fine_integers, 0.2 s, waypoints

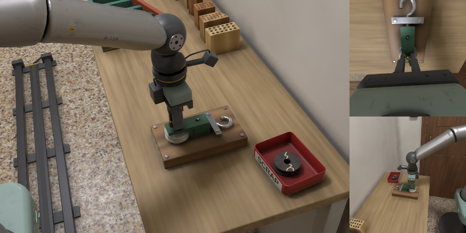R 510 110 922, 0 0 -100, 8 -100 0, 15. Camera 360 -542 1552, 16 72 -68, 95 -29 -8
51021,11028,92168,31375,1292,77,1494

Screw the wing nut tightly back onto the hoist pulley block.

51009,11049,92183,31271,-2793,73,0
